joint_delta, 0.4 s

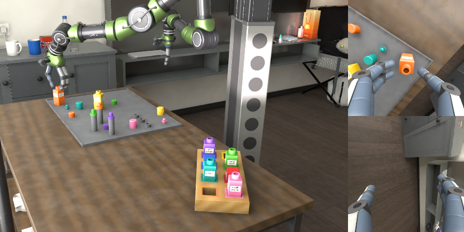R joints 66 -17 125 0 -108 0, 225 -541 120, 26 -58 -77, 31 -71 63, 126, tips 0 -75 146, 12 74 147, -12 74 147. L joints -18 44 39 19 -49 149, 727 -12 94, -2 2 -100, 76 -65 -3, 47, tips 0 33 146, 12 -32 147, -12 -31 147. Torso joints 677. Base. Camera 430 1627 574, -12 -92 -36, -99 12 2

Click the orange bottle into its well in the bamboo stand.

L500524416520558471501t500500500i500500500m500500500 B500500500
